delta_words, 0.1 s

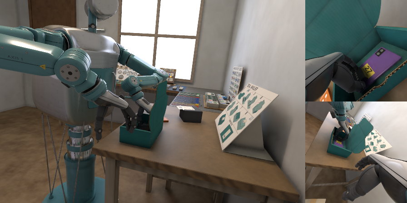R -95 219 489, 5 100 3, 79 -6 61, 83, tips 15 -2 125, 21 96 125, 4 97 126. L -4 322 811, 0 100 0, -96 0 28, 34, tips 15 -20 124, 21 -69 125, 4 -70 125. Base. Camera 1152, 2 23 97, 100 -8 0

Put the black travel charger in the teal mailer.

R open 1t500500500m500501500 L right 0 open 2t500501500i500498500m500498500 B500500500
